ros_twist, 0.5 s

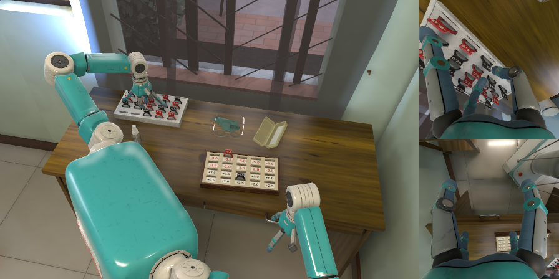R 397 -278 182, 0 0 -100, 0 100 0, 126, tips 0 -73 123, 72 0 123, 0 72 123, -72 0 123. L 308 556 104, 0 0 -100, -68 -73 0, 17, tips 0 15 123, 94 0 110, 0 -15 123, -92 0 112. Base. Camera -80 -592 1197, 35 56 -75, 85 -53 0

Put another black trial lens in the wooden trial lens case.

right_twist: {linear: {x: 0.000, y: 0.000, z: 0.000}, angular: {x: 0.00, y: 0.00, z: 0.00}}
right_gripper: {position: 0.126}
right_thumb: {thumb_x: 0.000, thumb_y: 0.000, thumb_z: 0.000}
right_index: {index_x: 0.000, index_y: 0.000, index_z: 0.000}
right_middle: {middle_x: 0.000, middle_y: 0.000, middle_z: 0.000}
right_ring: {ring_x: 0.000, ring_y: 0.000, ring_z: 0.000}
left_twist: {linear: {x: 0.010, y: 0.009, z: -0.065}, angular: {x: 0.00, y: 0.00, z: 0.00}}
left_gripper: {position: 0.004}
left_thumb: {thumb_x: 0.000, thumb_y: -0.014, thumb_z: -0.001}
left_index: {index_x: 0.000, index_y: 0.000, index_z: 0.000}
left_middle: {middle_x: 0.000, middle_y: 0.015, middle_z: -0.001}
left_ring: {ring_x: 0.000, ring_y: 0.000, ring_z: 0.000}
cmd_vel: {linear: {x: 0.000, y: 0.000}, angular: {z: 0.000}}
